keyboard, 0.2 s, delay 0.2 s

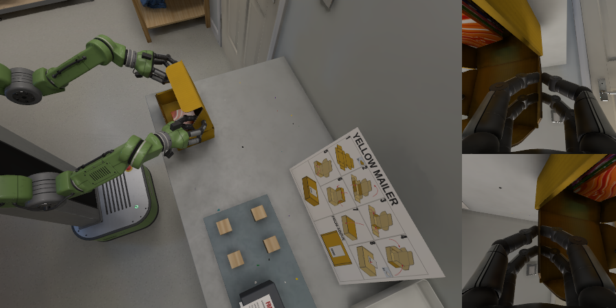R -89 737 403, 63 49 61, -73 9 68, 0, tips 18 -5 146, 18 7 145, -18 7 146, -18 -6 145. L -191 738 631, 87 49 7, -3 -9 100, 0, tips 18 8 143, 18 -5 142, -18 -5 142, -18 7 143. Base. Camera 885, 2 93 37, 100 -3 0

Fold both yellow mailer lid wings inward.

R> a4 f1 w5 i2 e9 L> d2 s6 k1 q9 l1
